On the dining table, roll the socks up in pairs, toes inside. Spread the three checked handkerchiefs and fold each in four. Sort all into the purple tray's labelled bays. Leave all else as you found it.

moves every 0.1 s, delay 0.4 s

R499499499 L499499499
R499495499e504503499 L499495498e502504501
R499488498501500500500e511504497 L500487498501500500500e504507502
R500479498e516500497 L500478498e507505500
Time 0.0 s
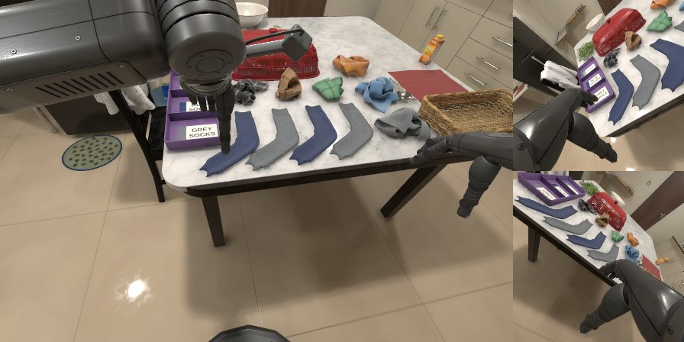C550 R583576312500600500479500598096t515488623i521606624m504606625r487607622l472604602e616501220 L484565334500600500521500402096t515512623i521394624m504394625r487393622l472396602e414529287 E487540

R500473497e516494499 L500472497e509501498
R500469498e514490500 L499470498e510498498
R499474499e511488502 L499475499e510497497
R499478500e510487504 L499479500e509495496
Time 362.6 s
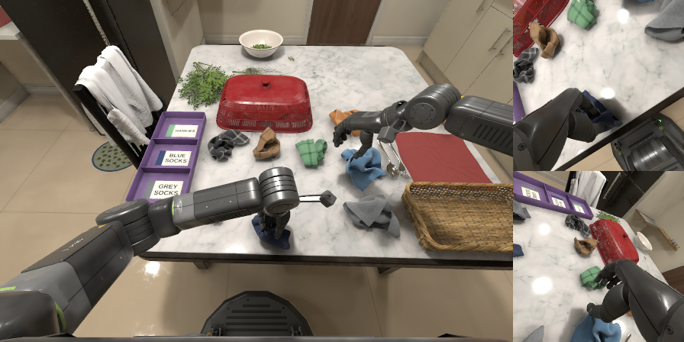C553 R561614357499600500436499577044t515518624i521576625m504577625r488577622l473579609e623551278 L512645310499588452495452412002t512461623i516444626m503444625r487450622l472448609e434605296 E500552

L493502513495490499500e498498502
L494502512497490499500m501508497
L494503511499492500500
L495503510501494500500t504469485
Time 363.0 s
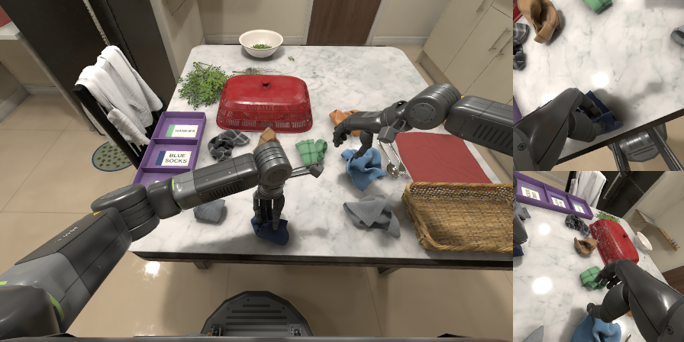C553 R561614357499600500436499577044t515518624i521576625m504577625r488577622l473579609e623551278 L510645317508577437509436424001t515461624i523445626m504444624r487450622l472448609e434598302 E500552

L495502509502494500500r500501500l500501500
L495502508503494500500m500508496
Lm500509496
hold
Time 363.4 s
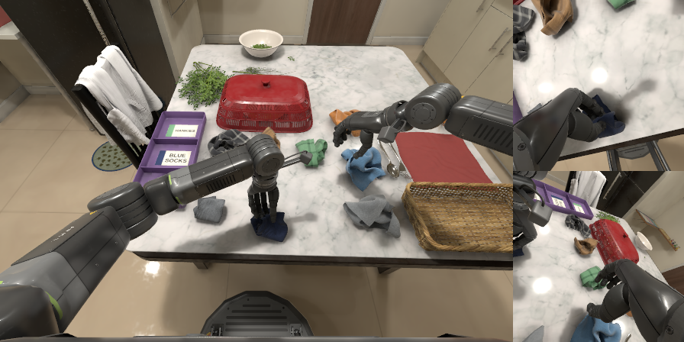C553 R561614357499600500436499577044t515518624i521576625m504577625r488577622l473579609e623551278 L508646322515575436517434427001t515461624i524445626m504444625r487450622l472448609e433598301 E500552

hold
hold
L499501501500500501500
L498502502
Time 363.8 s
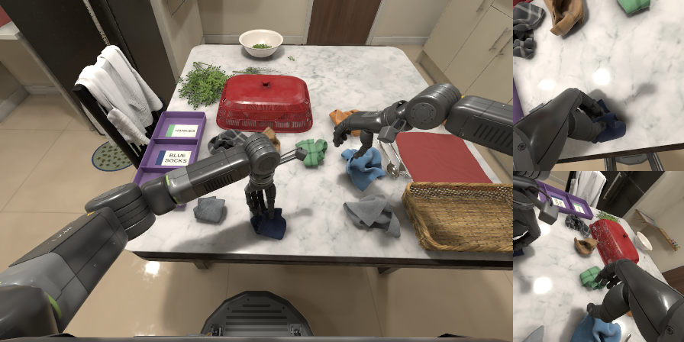C553 R561614357499600500436499577044t515518624i521576625m504577625r488577622l473579609e623551278 L507647325519577439522436426001t516460624i524445626m503445625r487451622l472449609e432599301 E500552

L498502503
L498501502i495520491
L499501501506500502500t502477490i496515494m501506497r500498500l500498500
L499500500512500504500t501491497i497506497m501502499r500494500l500495500
L500500500515500504500t500504500i498497499m501496500r500490500l500492500
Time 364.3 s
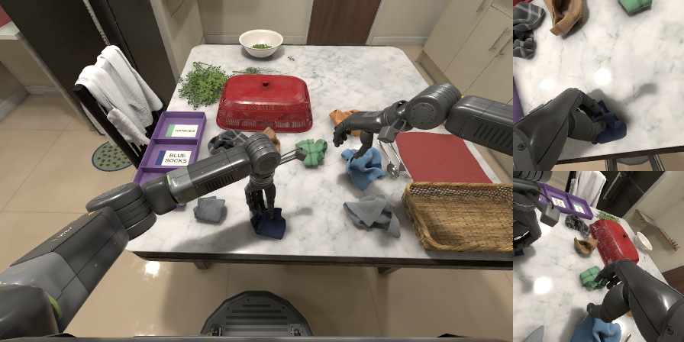C553 R561614357499600500436499577044t515518624i521576625m504577625r488577622l473579609e623551278 L507648325518577439522436426001t516460624i524445626m503445625r487451622l472449609e432598301 E500552

L499500499516500505500t500503500i498499499m500499500r500493500l500495500
L499501498516500505500t500509500i498494499m500494500r500492500l500493500
L499501498516500505500t500505500i498496499m500497500r500497500
L499501498516500505500t500510500i499492499m500492500r500493500l500493500
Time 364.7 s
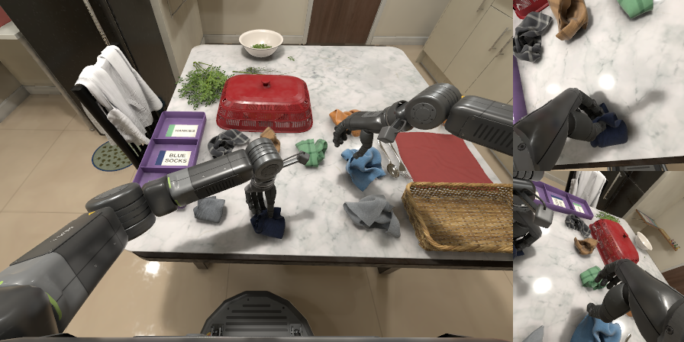C553 R561614357499600500436499577044t515518624i521576625m504577625r488577622l473579609e623551278 L507649327515585450525448419003t515461624i522443626m504443625r487445622l472445609e432598301 E500552

L500500498516500505500t500503500i500497500m500497500r500496500l500495500
L500500498514500504500t500505500i501494501m500494500r500493500l500492500e504498501
L500499499512500503500i501497501m500497500
L499499499510501503500t500506500i500495500m500495500r500494500l501494500
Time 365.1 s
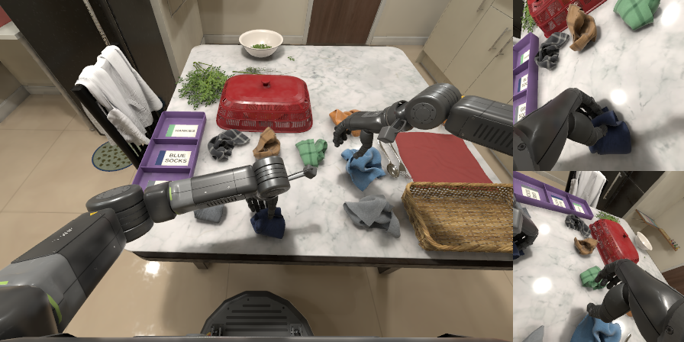C553 R561614357499600500436499577044t515518624i521576625m504577625r488577622l473579609e623551278 L506650327508595471528469409017t515470624i520437625m504437625r487438622l472437609e432599301 E500552

L499499499509500503500t500504501i500498500m500498500r500498500
L499499499509500503500t500507501i500496500m500496500r500496500l500496500
L500499499510500503500
L500499498512500503500t500506500i500497500m500497500r500497500l500497500
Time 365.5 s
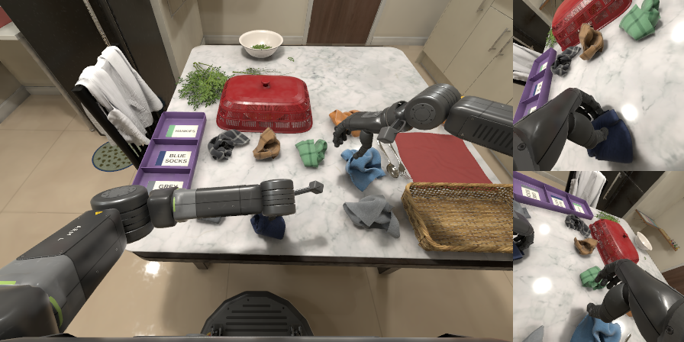C552 R561614357499600500436499577044t515518624i521576625m504577625r488577622l473579609e623551278 L507651328504599487529486405027t515474624i521432625m504432625r487432622l472430609e433599301 E500552

L500497497515500504500i500498500m500498500
L500496497516500505500i500498500m500498500r500498500l500498500
L500495497515500505500t501502500
L500497497510500503500t501501500e508499502
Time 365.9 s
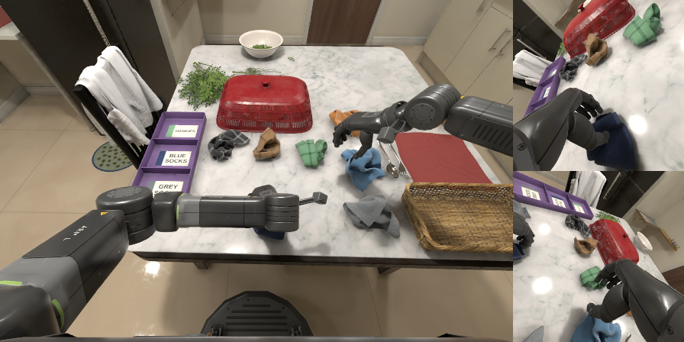C553 R561614357499600500436499577044t515518624i521576625m504577625r488577622l473579609e623551278 L506650328499600503529503404038t515481625i521428625m504428625r487427622l472425609e435600301 E500552

L499498498
Lt500500499
L499499500t500499500
Lt500499500
